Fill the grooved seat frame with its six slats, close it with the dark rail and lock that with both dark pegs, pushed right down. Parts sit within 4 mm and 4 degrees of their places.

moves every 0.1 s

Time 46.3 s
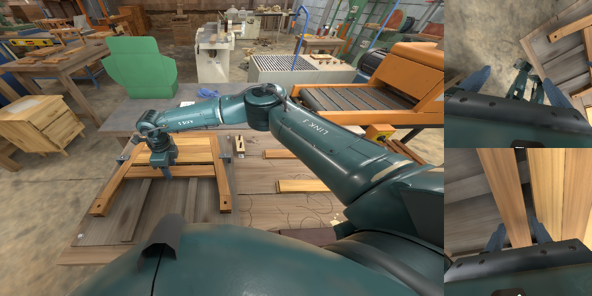C545 R452614333500600500497500600054e525541324 L399560255500600500568500573110e385504181 E483546

R515471499500500500508
R529480497
R542491496
R551498496500501500500
R555500496
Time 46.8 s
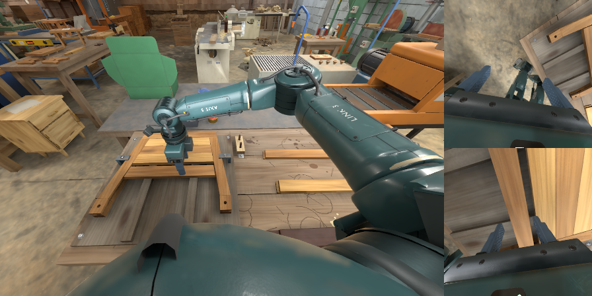C545 R469606332500600501498499600062e543535329 L399560255500600500568500573110e385504181 E483546

R555500495
R555500495e552494499
R554500495e551493495 Le500502499
R555501496e551496491
R554501496e552499487
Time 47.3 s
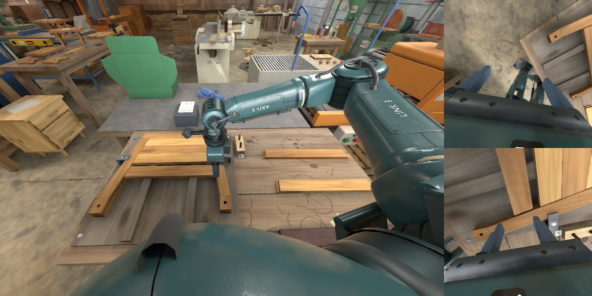C545 R498605329500600501498499600062e572532327 L399560255500600500568500573110e385504181 E483546

R554500496e551498483
R555500495e552499478
R555500495
R555501495499501500500
R554500496
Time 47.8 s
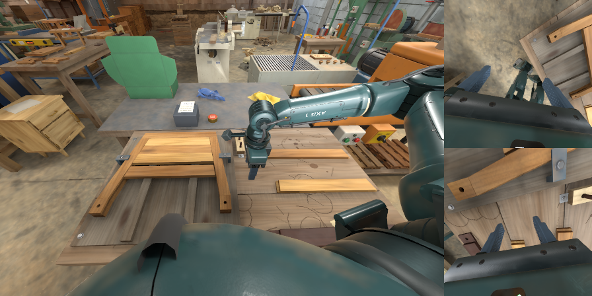C545 R528605327499600500499500600062e600532314 L399560255500600500568500573110e385504181 E483546

R553500496
R553500496
R554501496
R554502495
R554504495
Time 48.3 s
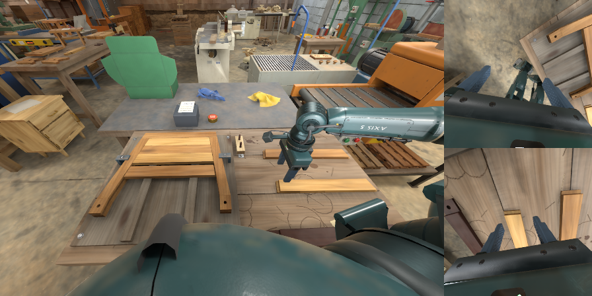C545 R556606325499600500499500600062e622536290 L399560255500600500568500573110e385504181 E483546

R553507496
R553510496
R552513496e512511454
R551516497
R547518497500501500500
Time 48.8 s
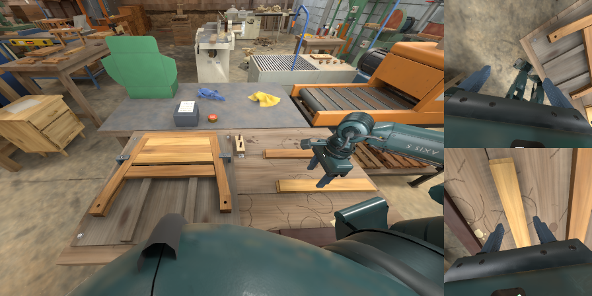C545 R585611323500600500499500600062e631541265 L399560255500600500568500573110e385504181 E483546

R536515497
R525511498
R513506499
hold
hold
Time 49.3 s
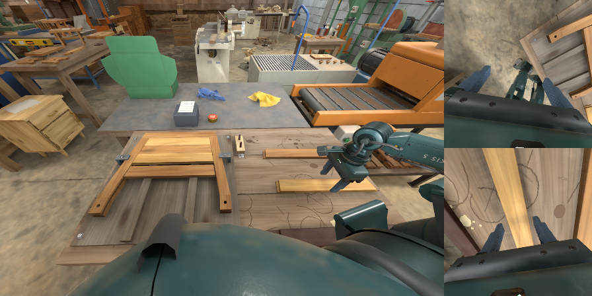C545 R597616321500600500500500600062e631542258 L399560255500600500568500573110e385504181 E483546

hold
R500507501500499500500
R501514500
R501517500500499500500
R500515500
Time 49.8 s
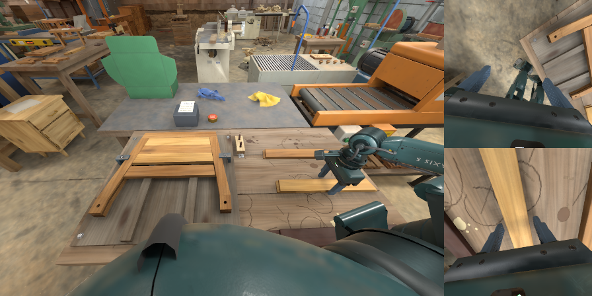C545 R597622322500600500498500600062e631541259 L399560255500600500568500573110e385504181 E483546

R500510500
hold
hold
R500499500500500500474
hold
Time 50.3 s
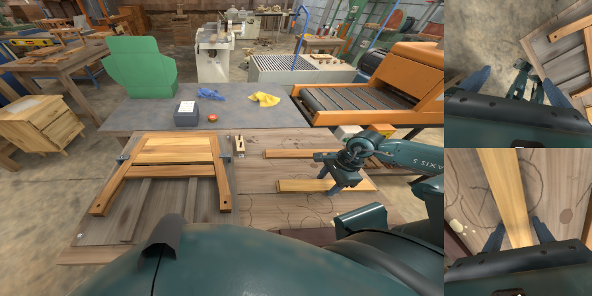C545 R597623322500600500498500600055e631541260 L399560255500600500568500573110e385504181 E483546

hold
hold
hold
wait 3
R500490500e500504495
R499478500e501504490
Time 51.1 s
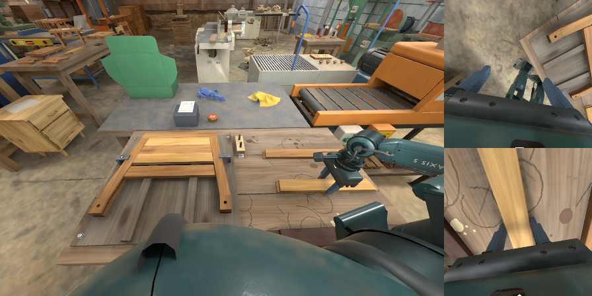C545 R597623321500600499498501600048e631542260 L399560255500600500568500573110e385504181 E483546

R496465500e501503489
R491459499e500503494
R478466499
R464479499
R452491498
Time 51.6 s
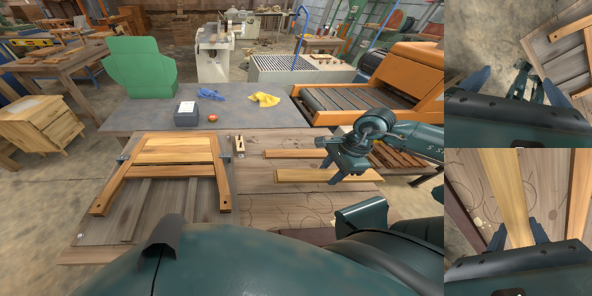C545 R588606321500600500499500600048e631542260 L399560255500600500568500573110e385504181 E483546

R446497497
R443500497
R444500498
R444499498
R443499497e470488556
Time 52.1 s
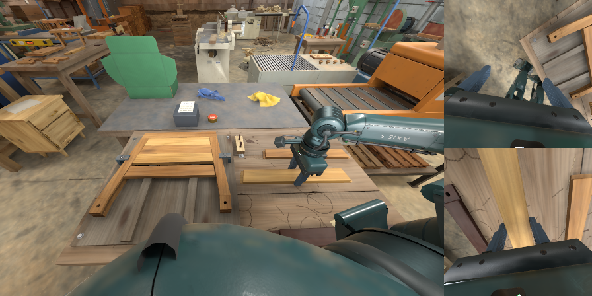C545 R561605320500600500499500600048e624537286 L399560255500600500568500573110e385504181 E483546

R444499495500500500500e466488555
R444499494e459490553
R445500492e453492549
R445499490
R445499488
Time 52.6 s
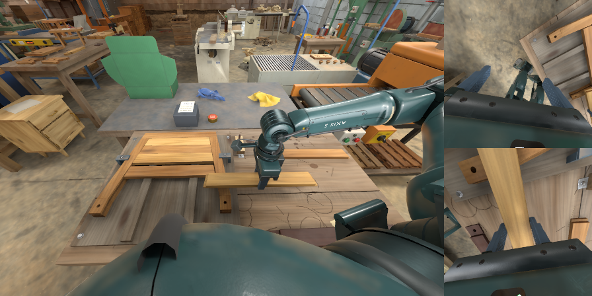C545 R528606316500600500499500600048e601532313 L399560255500600500568500573110e385504181 E483546

R446500485500499500500
R446499483
R446499481e439499523
R448499479e439498517
R448499477
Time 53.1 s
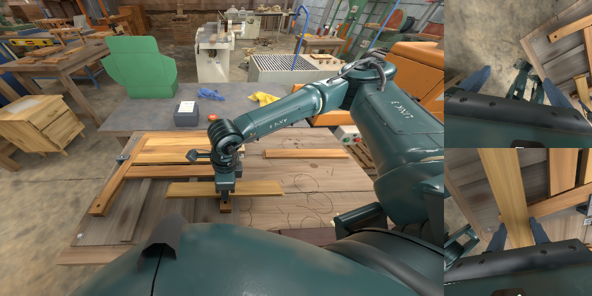C545 R499606307501600500498500600048e569532328 L399560255500600500568500573110e385504181 E483546

R449499477
R448500476
R448500476
R449501476501499501500
R450504477
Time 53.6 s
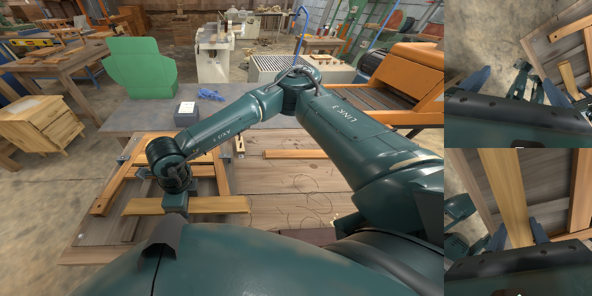C545 R472607294500600500498500600048e537536328 L399561255500600500568500573110e385504181 E483546

R451508478
R461514483500500500500
R472519488
R485522494
R495521498
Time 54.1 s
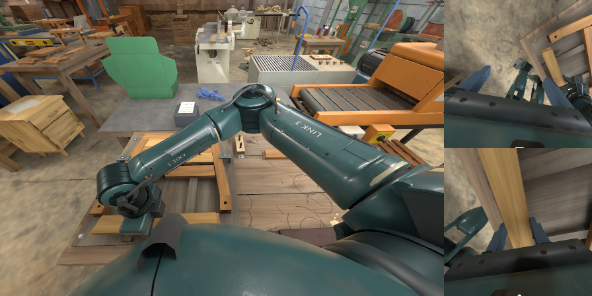C545 R454615285501600500498500600048e518542320 L399561255500600500568500573110e385504181 E483546

R500513501
hold
hold
hold
R501502507
R501503514500499500500
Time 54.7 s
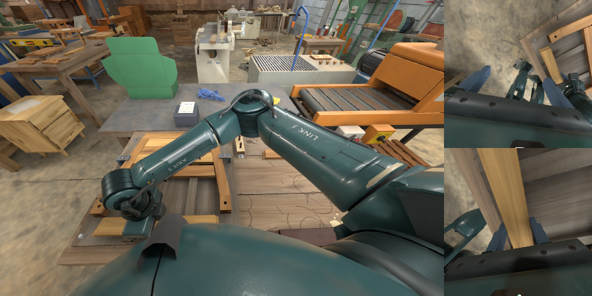C545 R454618286500600500497500600048e518544320 L399561255500600500568500573110e385504181 E483546

R501503522
R501502527
R500501534
R499501539
R499500541
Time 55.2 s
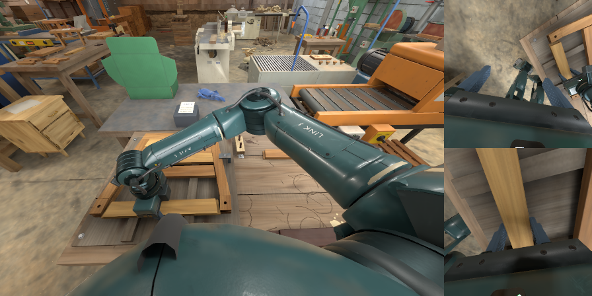C545 R453619300500600500496500600048e523544323 L399561255500600500568500573110e385504181 E483546

R499500539
R499500538
R500500536500500500510
R500500528500500500506
R499500518
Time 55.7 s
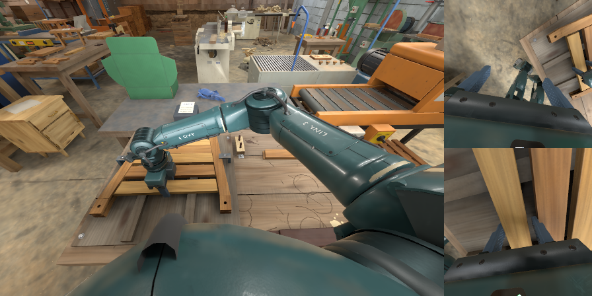C545 R453619319500600499496501600054e526545324 L399561255500600500568500573110e385504181 E483546

R499500510
hold
hold
hold
hold
hold
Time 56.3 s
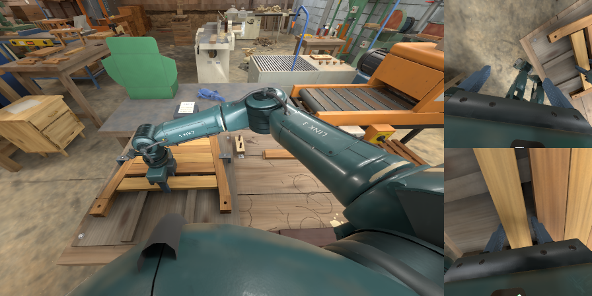C545 R453619321500600500497500600054e526545324 L399561255500600500568500573110e385504181 E483546

R500490500
R501480500
R507472502
R516472504500500500508
R529480508
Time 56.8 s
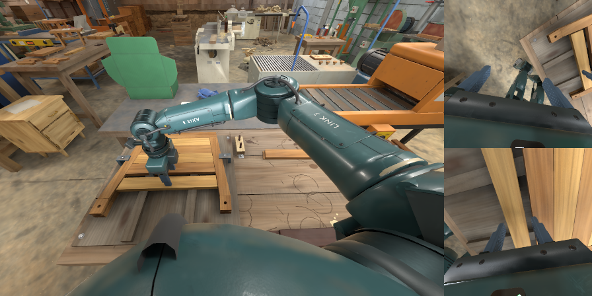C545 R456609322500600500497500600054e530539326 L399561255500600500568500573110e385504181 E483546

R542490512500501500500e541487510
R550498514
R552500514
R552500514
R553501515
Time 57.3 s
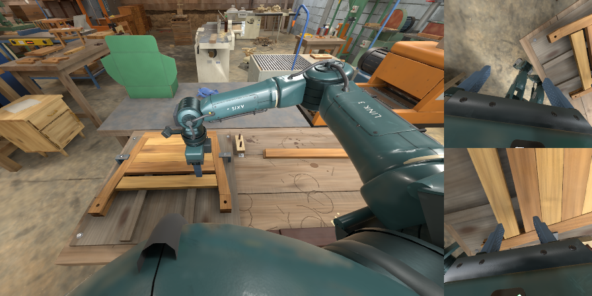C545 R484605330500600500497500600062e555533329 L399559255500600500568500573110e386504181 E483546

R553500515
R553500515
R553500515
R553500515500501500500e547498485
R553500515e545498482
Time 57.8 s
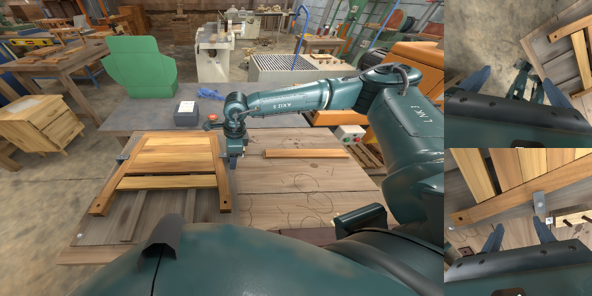C545 R510605337500600500498500600062e582533324 L399559255500600500568500573110e385504181 E483546

R552500515e541497480
R552501515
R553500515
R553500515
R553500515
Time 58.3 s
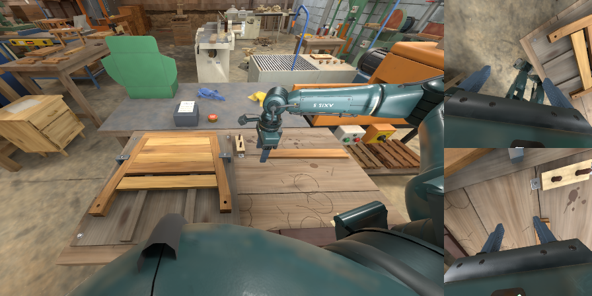C545 R540605346500600500498500600062e603534312 L399559255500600500568500573110e385504181 E483546

R552500515500501500500
R553501515
R552504515
R552507516
R551510515
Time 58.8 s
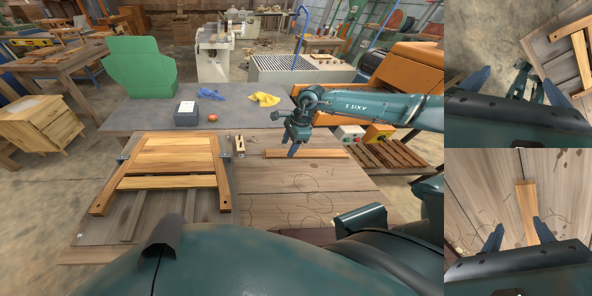C545 R569607354500600500499500600062e616536299 L399560255500600500568500573110e385504181 E483546

R551512515e509502486
R550515514e507501491
R546517513
R536516510
R525511508
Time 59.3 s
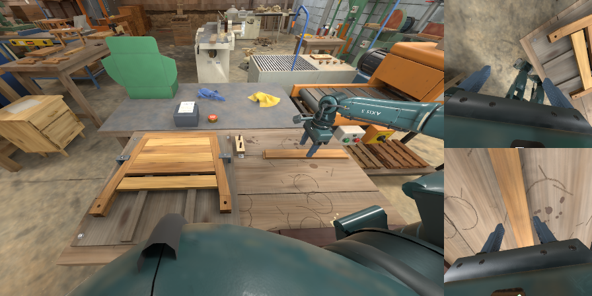C545 R592616360500600500499500600062e619538294 L399560255500600500568500573110e385504181 E483546

R512505504
hold
hold
R500508500500501500500
R500516500
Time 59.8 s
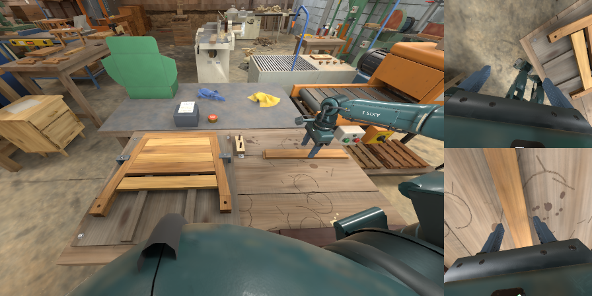C545 R594618361500600500500500600062e619539294 L399560255500600500568500573110e385504181 E483546

R500519500500501500500
R499517500
R500510500
R500504500
hold
R500500500500500500474
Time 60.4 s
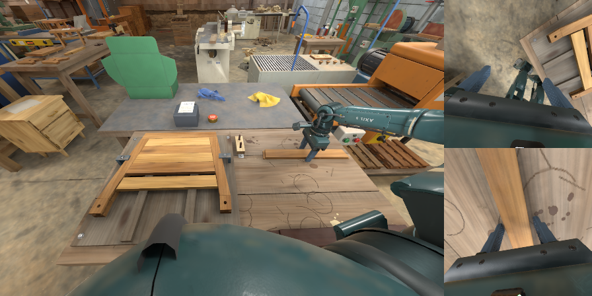C545 R594624361500600500500500600062e618540296 L399560255500600500568500573110e385504181 E483546

hold
hold
hold
hold
hold
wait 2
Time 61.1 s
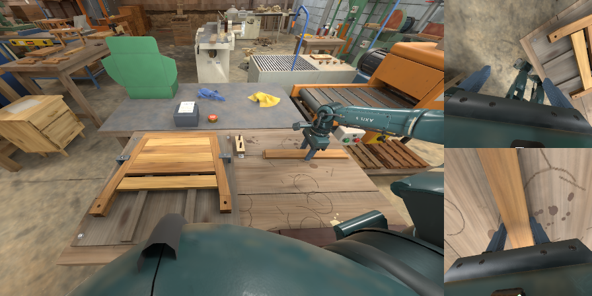C545 R594624361500600500500500600048e618540296 L399560255500600500568500573110e385504181 E483546

R500490500
R500479500
R497465499
R493458496
R484465490
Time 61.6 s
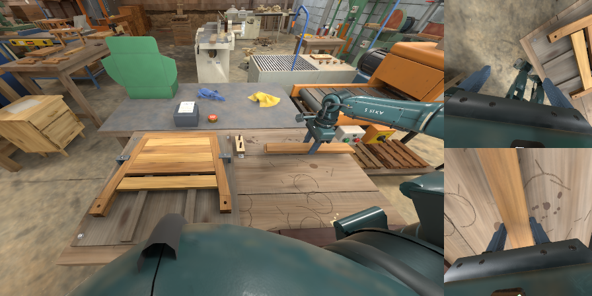C545 R592612360500600500500500600048e620538292 L399560255500600500568500573110e385504181 E483546

R473477483
R463489477
R457496473499499500500
R453500471e497497506 Le501500500
R453500471e494496509
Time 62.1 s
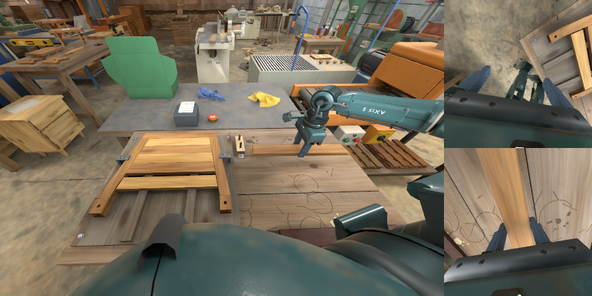C545 R573606348500600500500500600048e621537292 L399560255500600500568500573110e385504181 E483546

R454499471e492497512
R454499471500499500500
R453499471
R453499471
R453500471
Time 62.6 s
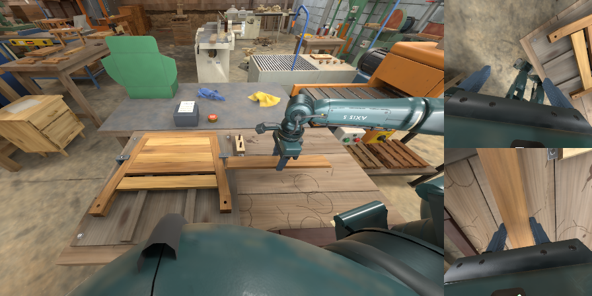C545 R548605333500600500499500600048e614535301 L399560255500600500568500573110e386503181 E483546

R455500472e473497528
R454499471500499500500e467494531
R454499471
R453499471
R454500472
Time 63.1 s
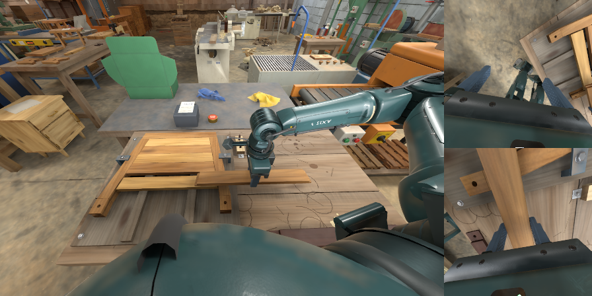C545 R523606317500600500498500600048e596534317 L399560255500600500568500573110e386504181 E483546

R454499472e450500526
R454500472500499500500e444501523
R454501472e443503519
R454503472e441503514
R455506472
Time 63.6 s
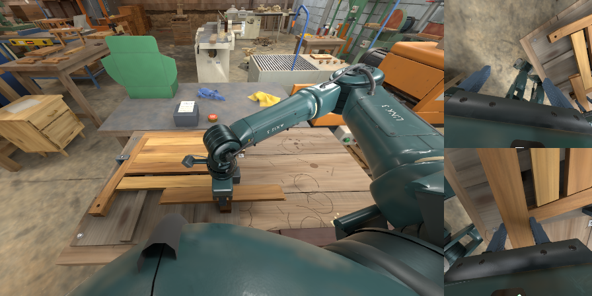C545 R498606302501600500498500600048e566535328 L399560255500600500568500573110e386503181 E483546

R457508474
R466507479
R476505486
R489502493
hold
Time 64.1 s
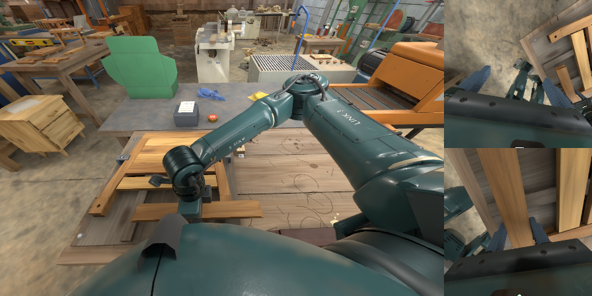C545 R482610292500600500498500600048e546539329 L399560255500600500568500573110e386503181 E483546

hold
hold
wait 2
R501500501
hold
hold
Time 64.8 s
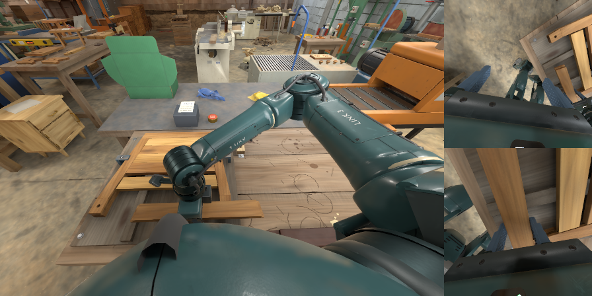C545 R483610293500600500497500600048e547539329 L399560255500600500568500573110e386504181 E483546

hold
B500502500
B500507500
B500514499
B501521499
B501527499
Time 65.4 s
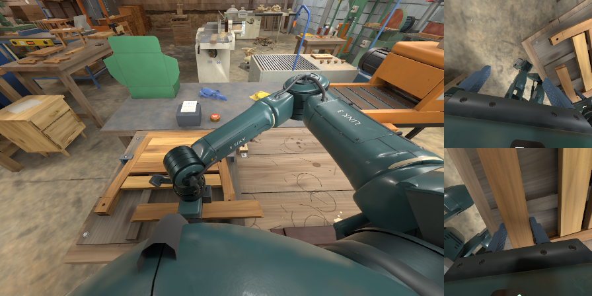C545 R483610293500600500497500600048e547539329 L399560255499600500568500573110e385503181 E483546

B501532499
B501534499
B502533499
R500499500 B502531499
B501527499
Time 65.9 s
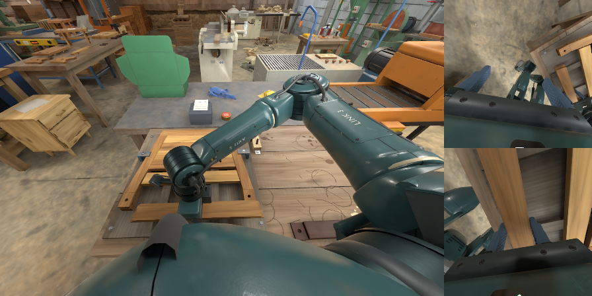C545 R483610293500600500497500600048e547539329 L399560255500600500568500573110e386504181 E483546

B501521499
B501515499
B500508499
hold
hold
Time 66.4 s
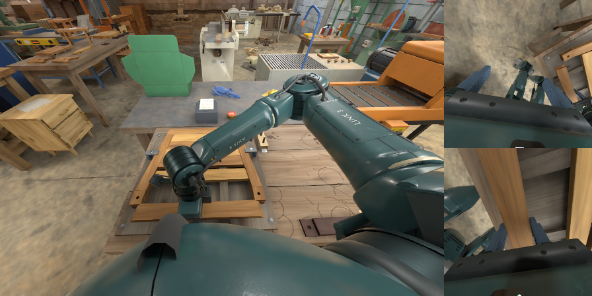C545 R483610293500600500497500600048e547539329 L399560255500600500568500573110e386504181 E483546

hold
hold
hold
hold
hold
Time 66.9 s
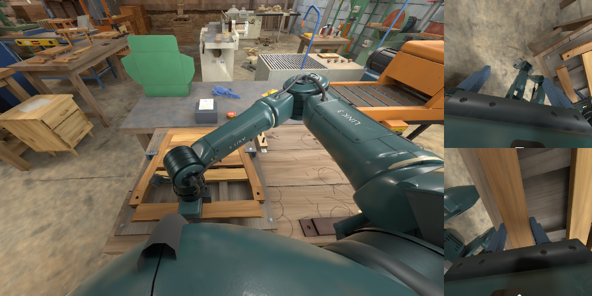C545 R483610293500600500498500600048e547539329 L399560255500600500568500573110e386504181 E483546

R497506499
R495513499500499500500
R496518499
R498518501
R499511506
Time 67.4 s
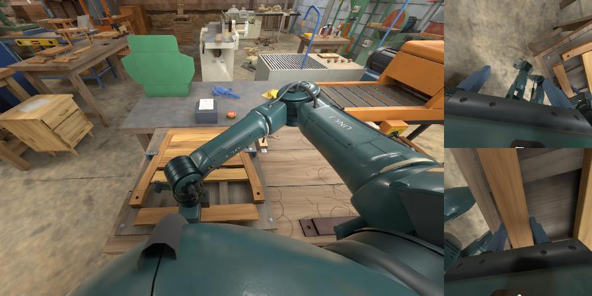C545 R481617292500600500496500600048e545543329 L399560255500600500568500573110e386504181 E483546

R500504511
R500501517
R500502521
R499501527
R499500533
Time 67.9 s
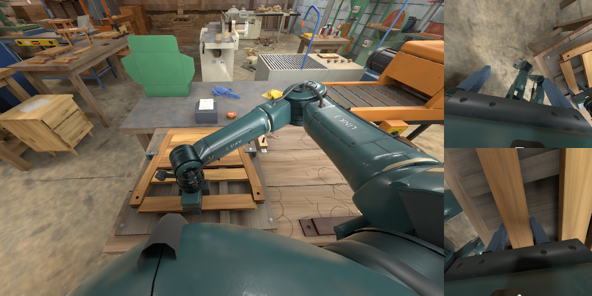C545 R481618303500600500496500600048e548543329 L399560255500600500568500573110e386504181 E483546

R499500534
R499500531500500500510
R499500523500500500506
R499500515
R500500508
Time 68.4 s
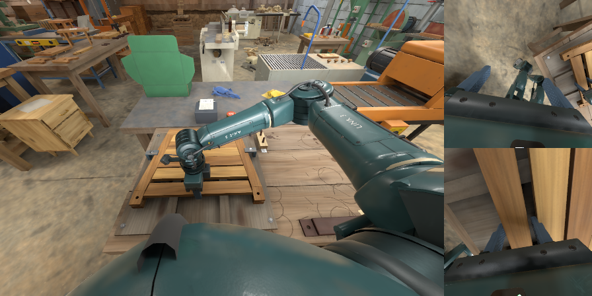C545 R480618316500600500496500600054e551543329 L399560255500600500568500573110e386504181 E483546

R500500504
hold
hold
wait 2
R500490500
R501479500
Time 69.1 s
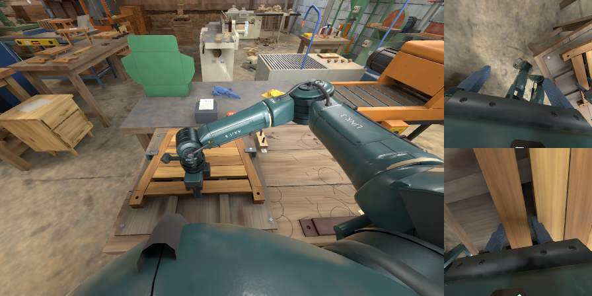C545 R480617316501600500496500600054e552542329 L399560255500600500568500573110e386504181 E483546

R507471502
R516471505500500500508
R531480511e534484498
R544491515e546489495
R552498517
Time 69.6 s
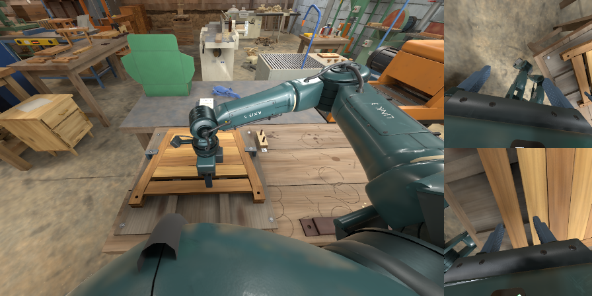C545 R493604320500600500497500600062e566533329 L399559255500600500568500573110e386503181 E483546

R553499518
R554501519
R554500519500500500500
R554500517e551498474
R556500514e546498471
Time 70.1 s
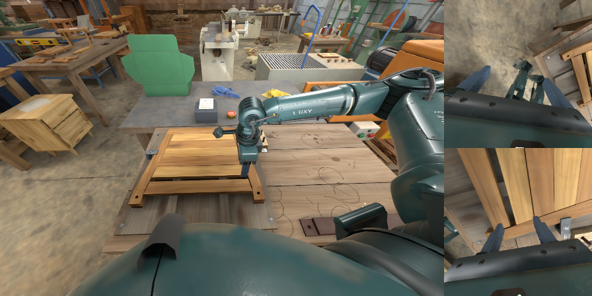C545 R521604330500600500497500600062e594533318 L399559255500600500568500573110e386503181 E483546

R555500509e546500467
R556501504
R556501497
R556501491499500500500
R554499485
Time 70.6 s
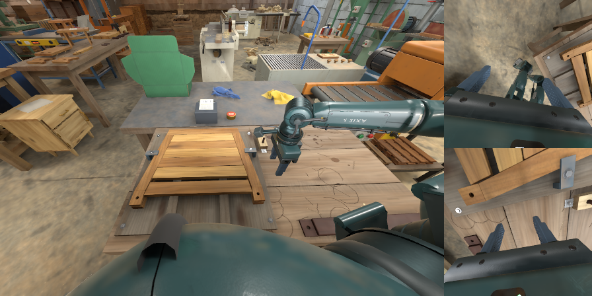C545 R552606331500600500496500600062e617536297 L399560255500600500568500573110e386504181 E483546

R552500480
R550500474
R548500469
R546500467e516511432
R546501466500500500500
